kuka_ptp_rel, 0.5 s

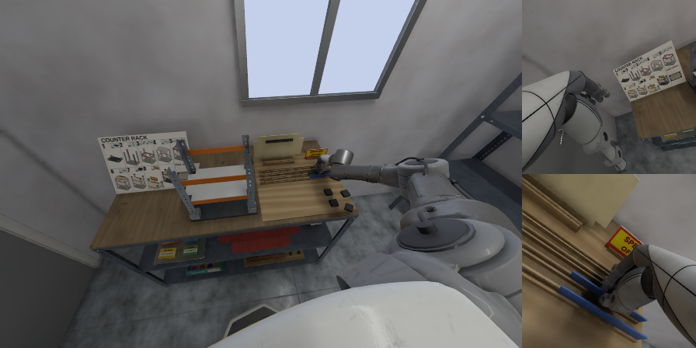R joints 32 64 -69 64 40 -18 60, 647 -622 864, 3 -1 -100, 97 -25 3, 0, tips 17 42 134, 25 58 135, 7 57 135, -12 57 132. L joints 43 95 -8 120 90 -86 42, 536 441 1434, 0 0 -100, -100 0 0, 104, tips 9 10 133, 25 -112 135, 7 -113 135, -11 -113 131. Torso joints 901. Base. Head -23 47. Camera 129 -31 1600, 63 -26 -73, -39 -92 0

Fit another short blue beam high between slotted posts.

R: PTP_REL {A1 0.15, A2 2.12, A3 0.44, A4 3.20, A5 0.07, A6 -1.51, A7 0.51}
R: SET_thumb({thumb_x 0.6, thumb_y 3.3, thumb_z -1.3})
R: SET_index({index_x -0.6, index_y -1.7, index_z -0.6})
R: SET_middle({middle_x -0.7, middle_y -1.0, middle_z -0.5})
R: SET_ring({ring_x 0.9, ring_y -1.5, ring_z -1.2})
L: PTP_REL {A1 -0.23, A2 0.15, A3 0.17, A4 0.03, A5 0.09, A6 0.14, A7 -0.03}
